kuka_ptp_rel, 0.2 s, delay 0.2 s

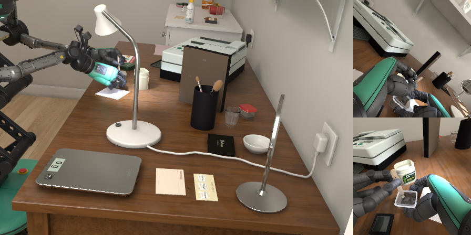R joints 27 25 -52 105 -1 -47 96, 509 46 19, 21 68 -70, 96 -28 2, 32, tips 15 21 124, 24 67 125, 7 68 125, -10 43 56, -22 42 51. L joints -5 20 -20 112 -40 -7 132, 510 70 92, 55 -82 -14, -83 -54 -12, 0, tips 14 -42 124, 24 -53 125, 7 -54 125, -11 -43 56, -22 -42 51. Torso joints 220. Base. Camera 737 -1382 529, 1 91 -41, 100 3 9

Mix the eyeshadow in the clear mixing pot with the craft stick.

R: GRIP(17.3)
L: PTP_REL {A1 -0.47, A2 -2.44, A3 1.12, A4 -1.02, A5 -0.37, A6 2.54, A7 -0.20}
